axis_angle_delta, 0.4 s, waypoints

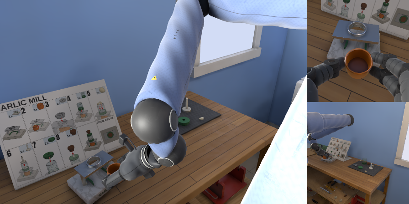R 529 251 97, 64 37 -67, 50 -86 0, 45, tips 0 -34 176, 15 34 178, -15 33 178. Base. Camera 22 327 583, 82 -34 -45, -41 -91 -5

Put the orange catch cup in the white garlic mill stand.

position: -1.3 1.7 -0.6; rotation: 0.39 0.17 0.91 0.9; gripper: 3.0; thumb: 0.0 1.1 -0.3; index: 0.0 -0.9 -0.2; middle: 0.0 -0.8 -0.1
base: 0.0 0.0 0.0
